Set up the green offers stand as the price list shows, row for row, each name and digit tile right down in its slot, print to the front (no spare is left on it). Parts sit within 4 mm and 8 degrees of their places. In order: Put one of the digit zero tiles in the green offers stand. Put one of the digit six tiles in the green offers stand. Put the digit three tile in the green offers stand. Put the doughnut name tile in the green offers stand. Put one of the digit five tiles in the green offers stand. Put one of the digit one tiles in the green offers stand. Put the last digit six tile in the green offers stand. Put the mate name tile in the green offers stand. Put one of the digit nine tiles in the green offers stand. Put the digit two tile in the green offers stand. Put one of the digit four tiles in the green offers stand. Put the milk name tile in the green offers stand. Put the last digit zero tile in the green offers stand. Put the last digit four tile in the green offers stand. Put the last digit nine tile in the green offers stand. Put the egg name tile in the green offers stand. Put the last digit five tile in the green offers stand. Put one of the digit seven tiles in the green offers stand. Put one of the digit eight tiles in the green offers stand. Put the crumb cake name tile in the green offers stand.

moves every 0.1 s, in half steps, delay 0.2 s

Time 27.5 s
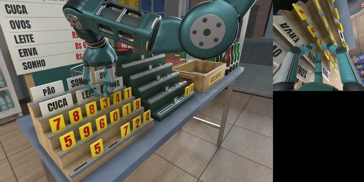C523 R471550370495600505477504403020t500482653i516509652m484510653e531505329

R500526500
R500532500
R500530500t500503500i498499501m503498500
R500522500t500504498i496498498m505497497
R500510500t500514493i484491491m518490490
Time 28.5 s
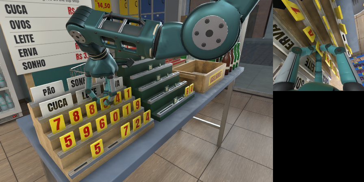C523 R471558370495600505478504403005t500490649i511506650m492505649e532506328

R500484500i465480469
R500468500
R500448500
R507434506t500522484
R520428514
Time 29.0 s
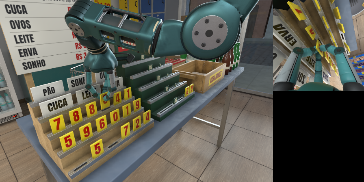C523 R471554370495600505477504403000t500494648i511506650m495503648e532506328

R541442525
R565468537
R582492548
R588510552
R589520554
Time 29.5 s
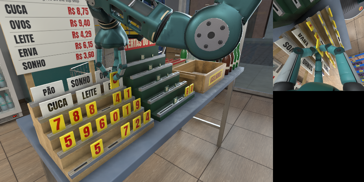C523 R479539376495600505477504403000t500494648i510506650m494503648e535507330

R586524553
R586524553
R588522552
R588522552500502500500
R589524554
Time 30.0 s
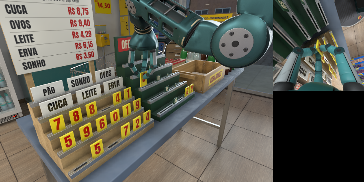C523 R506544392495600504478503403000t500494648i510506650m494503648e549511331

R589524554501500497500
R588522552
R585522551
R580524549
R569524542
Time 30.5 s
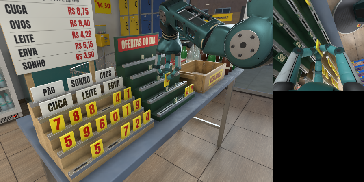C523 R530551407495600504477502403000t500494648i511506650m494503648e557512331

R555524533
R536522523
R519518512
R508512504
hold
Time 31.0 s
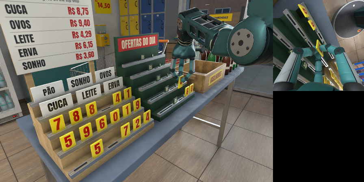C523 R545557417495600504477503403000t500494648i511506650m494503648e560511334

hold
hold
R500514500497502499500
R498528501496502495500
R498538501496500495500
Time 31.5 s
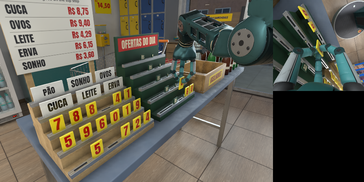C523 R546559417496600504477503403000t500494648i511506650m494503648e561511334

R500542500497500497500
R500538500
R499528498
R499518498
R500514500
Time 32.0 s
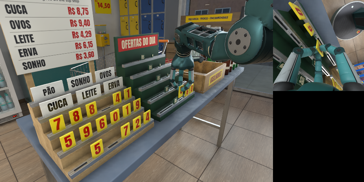C523 R546569417499600501476501403000t500494648i511506650m494503648e560511335

R500512500
R500510500
R500506500
hold
hold
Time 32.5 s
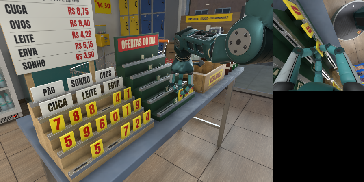C523 R546573417499600501476501403000t500494648i511506650m495503648e560511335

R500506500
R500512500499500498500t500521485i466481470
R500508500t500514491i474485480m521488483
R500504500t500500499i490494495m505497497
Rt500489504i504502502m491505504
Rt500488504i505503502m489506504
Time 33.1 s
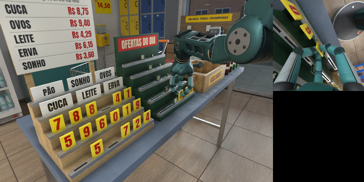C523 R546574417500600501476501403000t500494648i511506650m494503648e560511336

Rt500488505i506503502m488507504
Rt500495502
Rt500499501i501501501m498501501
R500496500t500501499
R500488500m502499500
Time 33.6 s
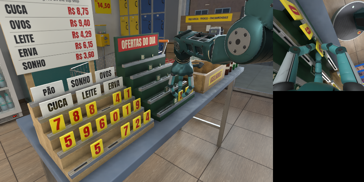C523 R546574417499600501476501403022t500480653i516509652m483510653e560511336

R499480498
R497462497
R488448496
R463446486
R437452474500500500500
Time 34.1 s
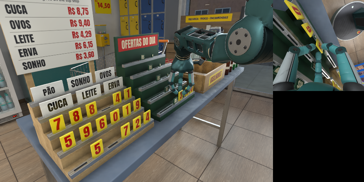C523 R546569416499600501476501403021t500481652i516509653m484509653e560511335

R419460466
R413464462
R409466463501500502500
R409468463
R409470463501500502500
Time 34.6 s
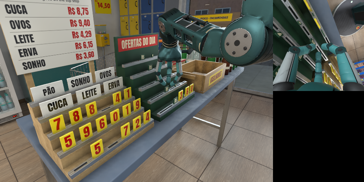C523 R529557409499600502476502403021t500481652i516509653m484509653e556511334

R409470463
R409470462499498503500
R409468462500498504500
R409468462
R409468463501500502500
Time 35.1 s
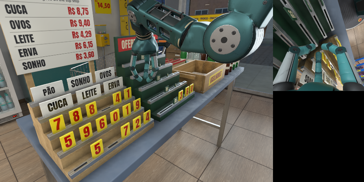C523 R503548398498600503477503403021t500481652i516509653m484509653e546509335

R409468463501500502500
R407468462501500502500
R407470462501498502500
R409470463501498502500
R413474468
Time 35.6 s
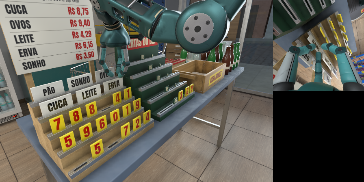C523 R478539388496600504477503403021t500481652i516509653m484509653e530503337

R416478476
R429488488
R445498497
R465506504
R482506509
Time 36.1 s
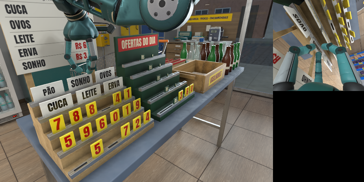C523 R455533380496600505477504403021t500481652i516509653m484509653e513493337

R492504507
hold
hold
hold
R499512498
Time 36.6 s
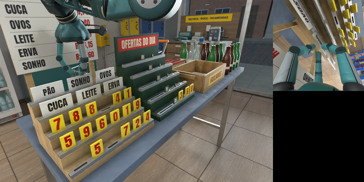C523 R450534381495600505478503403021t500481652i516509653m484509653e509489338

R499526498
R502532499
R502532499t500502501i497498500m503498500
R500522500t500504501
R500510500t500501500i498499499m502499499
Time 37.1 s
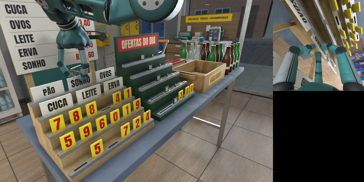C523 R450540381495600505478503403021t500481652i516509653m484509653e510489338

R500504500t500507497i490494495m510494495
Rt500502500i499499500m501499500
hold
Rt500500501i502501501m499500501
Rt500505500m503498501
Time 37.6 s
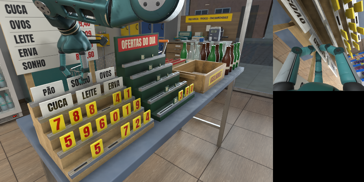C523 R449542381495600505478504403010t500487652i512507652m489506652e510490338

hold
Rt500505500m504498500
Rt500505500m505497500
Rt500501499i498499499m502499499
Rt500512493i483490490m516491489
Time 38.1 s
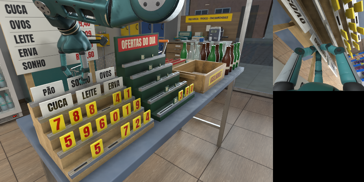C523 R449542381495600505478503403006t500491653i514508653m492505653e510490338

Rt500523484i469482477m529483474
R500498500t500530477i463478466m536479463
R500490500
R500478500
R500458500
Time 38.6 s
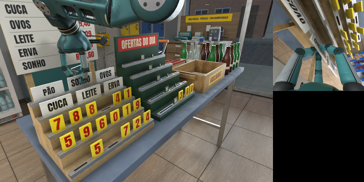C523 R450542381495600505478503403000t500494651i511506651m495503651e510490338

R501442502
R512434504
R527438505
R550462509
R573490513
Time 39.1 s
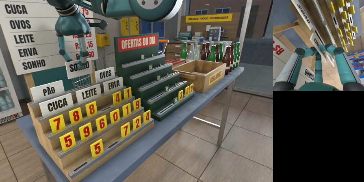C523 R451528381495600505478504403000t500494651i511506651m495503651e509489338

R587516516
R592534517
R592542517
R592544517
R591544515
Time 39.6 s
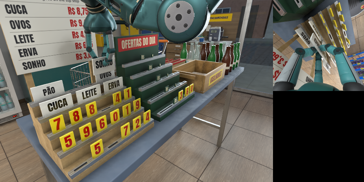C523 R473530385495600505478503403000t500494651i511506651m495503651e523499338

R589542516
R592542517499502498500
R592544517
R592544517
R590542518
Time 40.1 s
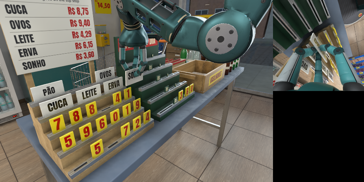C523 R498542390495600504477503403000t500494651i511506651m495503651e543509333

R585542515
R577540512
R561536509
R543532507
R526526505
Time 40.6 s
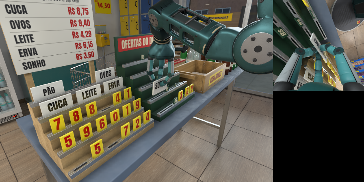C523 R521553395495600504477503403000t500494651i511506651m495503651e558513325

R511518502
R504508500
hold
R500500500
hold
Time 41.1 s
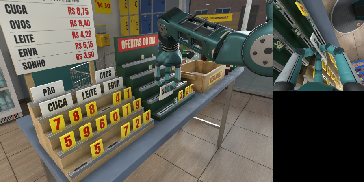C523 R526558396496600504477503403000t500494651i511506651m495503651e561513322

R500502500
R498516501497498497500
R498530501494498496500
R498538501494500496500
R500542500496500495500
R499538498
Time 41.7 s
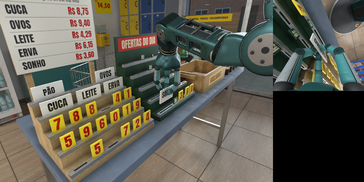C523 R526563396498600501478501403000t500494651i511506651m495503651e561513323

R499528498
R500520500
R502514499
R500510500
R500512500
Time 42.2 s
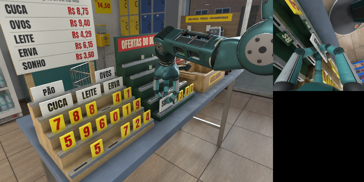C523 R526571395500600500478500402000t500494651i511506651m495503651e560513324

hold
hold
hold
R500506500
R500510500t500522485i471484477m528484475
R500508500t500508496i489494494m511494493
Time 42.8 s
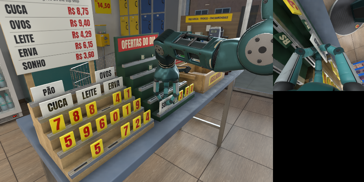C523 R526573395500600500478500403000t500494651i511506651m495503651e560513324

R500504500t500499500i500500501m499500500
Rt500499500i501500500
Rt500498499i501500499m499501499
R500502500498500501500t500498499i501501499m499501499
Rt500494500i504502499m494503500
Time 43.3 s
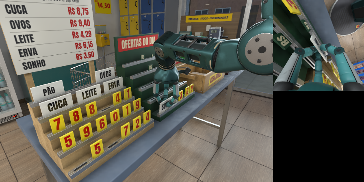C523 R526575395500600500478500402004t500492652i513507653m493504652e560513324

Rt500493501i506503500m492505501
R500498500t500493501
R500490500i502501501
R499480498t500497501i499499501
R496468495i497498501
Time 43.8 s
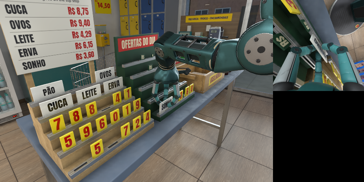C523 R526575395499600499478499403018t500484652i518510652m486508652e560513324

R489460487
R472466470
R455480453
R441490439501500502500
R433494429
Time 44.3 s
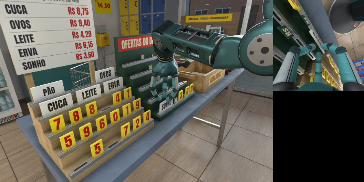C523 R523567392499600500478500402020t500482653i516509653m484509652e560513323

R430496426503500501500
R430496428
R430496428501500504500
R430496428
R430498426501500504500
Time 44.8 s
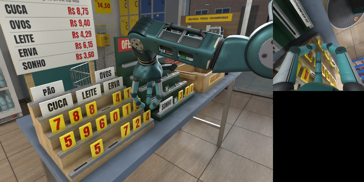C523 R505565373499600502478502403020t500482653i516509653m484509652e558513321

R430498426
R430496426501500502500
R430496428
R434498433499500503500
R439502440
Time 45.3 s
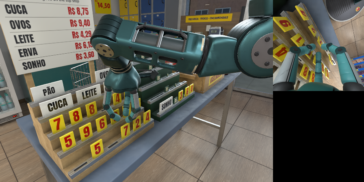C523 R486564352496600505478504403020t500482653i516509653m484509652e549512320

R451506450
R464508462
R478510476
R489512489
R497508497
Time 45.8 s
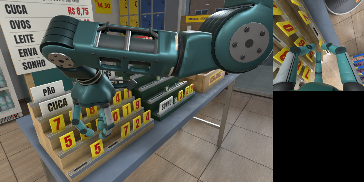C523 R471565337495600505477504403020t500482653i516509653m484509652e536508317

hold
hold
R500512500
R500526500
R500532500
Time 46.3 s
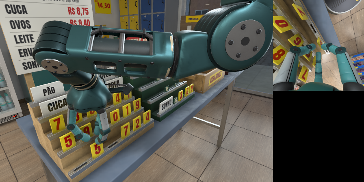C523 R470566335495600505477503403020t500482653i516509653m484509652e535508316

R500530500t500503500i497498500m502499501
R500522500t500504499i495497498m504498499
R500510500t500513494i483490490m516491491
R500504500t500502499i497498499m503498499
Rt500507497i490494495m510494495
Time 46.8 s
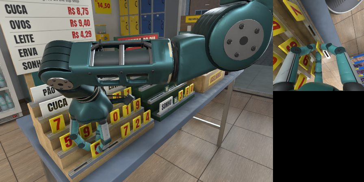C523 R470574335495600505477503403016t500484652i513508653m486508653e534507316

Rt500514493i480488487m518489488
Rt500524484i468481472m530483474
R500494500t500524482i465480467m530482471
R500484500t500523484i463479466
R499468503t500522485m529484473
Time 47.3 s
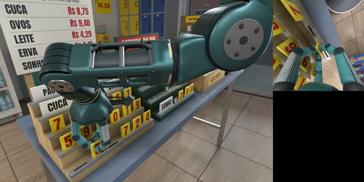C523 R470574335495600504477503403001t500493649i511506651m494503649e534507316

R499450503
R511442513t500522484i464479467m529483472
R527442533
R543452552
R556466569
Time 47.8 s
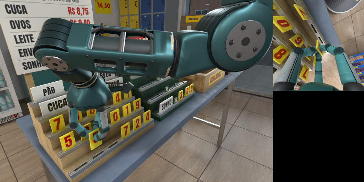C523 R470564336495600504478503403000t500494648i510506651m494503648e536508317

R564480579
R566488580
R566490578
R564490579
R564490581
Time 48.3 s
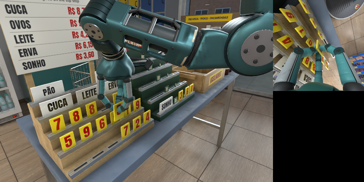C523 R485555355495600504478503403000t500494648i510506651m494503648e547511321

R564490581
R564492581
R564492581
R566490578
R564490579
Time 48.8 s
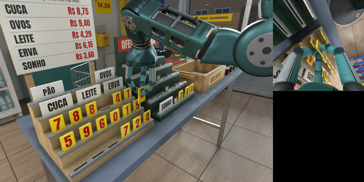C523 R503553378495600504478502403000t500494648i510506651m494503648e555512323

R564490581
R564490581
R564490581
R564490581
R564488581
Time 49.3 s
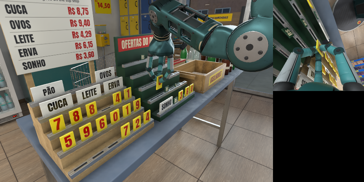C523 R521550400495600504478502403000t500494648i510506651m494503648e556512329

R564488579
R564490581
R564490581
R563490577
R559492572
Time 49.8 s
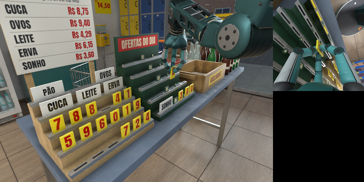C523 R539547423495600504478503403000t500494648i510506651m494503648e557509343

R552498564
R540502551
R528506534
R515510518
R507510506
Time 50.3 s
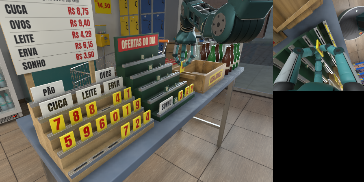C523 R554546441495600504478503403000t500494648i510506651m494503648e560503358

R501504502499500498500
hold
hold
hold
R500514500499502496500
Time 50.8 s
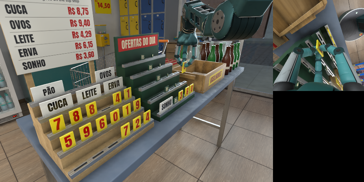C523 R556548444496600504478503403000t500494648i510506651m494503648e561502360

R500530500493502494500
R498540501493502494500
R498542501496500495500
R500538500497500497500
R500528500
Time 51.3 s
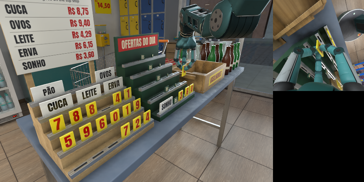C523 R556553444499600500476500403000t500494648i510506651m494503648e560501361

R500518500
R500512500
R500512500
R500512500
hold
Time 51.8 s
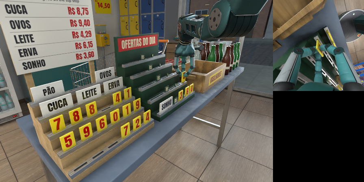C523 R556561444500600499476499403000t500494648i510506651m494503648e559500362

hold
hold
R499506498
R499512498i465480468m529483473
R500510500t500515490i472484478m522488482
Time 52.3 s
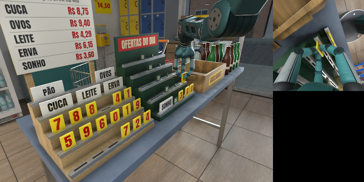C523 R556562444500600499476499403000t500494648i510506651m494503648e559500362

Rt500500499i490494494m505497497
Rt500489504i504502501m492505504
Rt500488504i506503501m489506504
Rt500488504i506503501m488507504
Rt500495502
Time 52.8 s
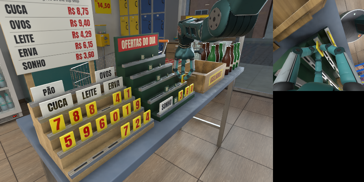C523 R556564444500600499476499403007t500488650i512507651m492505650e559500362

Rt500499501i501501501m498501501
R500498500t500501500
R500488500i499499500
R499478498
R493466492m501499500
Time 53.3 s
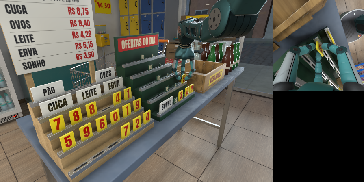C523 R556564444500600499476499403022t500481653i517510653m483510653e559500362

R484458485
R465464468
R444478448501500502500
R429486437
R423488431501500502500
